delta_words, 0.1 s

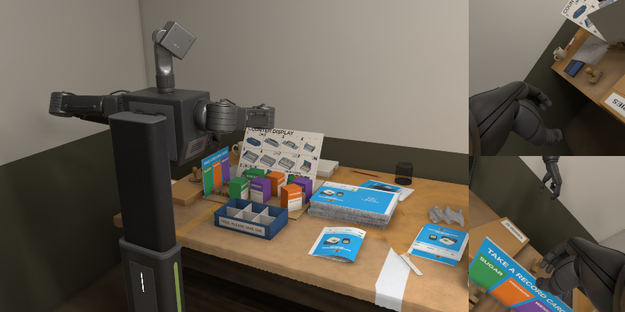R -116 642 1994, -5 100 7, -86 -8 50, 15, tips 12 26 105, 20 53 105, 5 53 105, -8 34 56, -18 33 50. L -460 629 2043, -4 97 24, -58 18 -79, 40, tips 13 -13 104, 20 -65 106, 5 -66 105, -9 -34 55, -18 -33 50. Base. Camera 1672, -1 33 95, 100 3 0

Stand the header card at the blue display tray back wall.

R down 14 away 2 tipaway 0 close 1t500500500i500500500m500500500l500500500 L right 0 tipaway 0 open 1t500500500r500500499l500500499 B500500500
